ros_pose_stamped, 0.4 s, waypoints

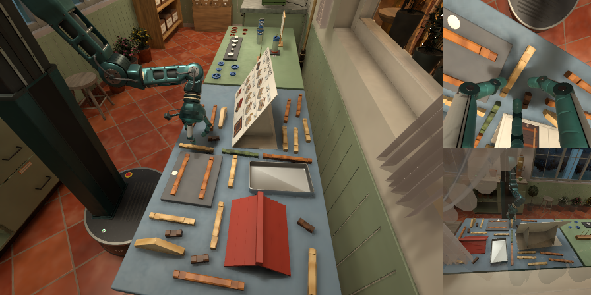R 473 -18 75, 0 0 -100, 17 99 0, 44, tips 0 -31 152, 26 15 152, -26 15 152. Base. Camera 630 -663 666, -6 70 -71, 100 6 -3
pose: {position: {x: 0.4726, y: -0.0184, z: 0.0745}, orientation: {x: 0.083, y: 0.997, z: -0.001, w: 0.001}}
gripper: {position: 0.0439}
thumb: {thumb_x: 0.0000, thumb_y: -0.0305, thumb_z: 0.1525}
index: {index_x: 0.0261, index_y: 0.0150, index_z: 0.1520}
middle: {middle_x: -0.0261, middle_y: 0.0150, middle_z: 0.1520}
base: {forward: 0.0000, left: 0.0000, turn_left: 0.000}

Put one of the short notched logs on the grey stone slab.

pose: {position: {x: 0.4726, y: -0.0184, z: 0.0645}, orientation: {x: 0.083, y: 0.997, z: -0.001, w: 0.001}}
gripper: {position: 0.0442}
thumb: {thumb_x: 0.0000, thumb_y: -0.0308, thumb_z: 0.1525}
index: {index_x: 0.0265, index_y: 0.0151, index_z: 0.1521}
middle: {middle_x: -0.0265, middle_y: 0.0151, middle_z: 0.1521}
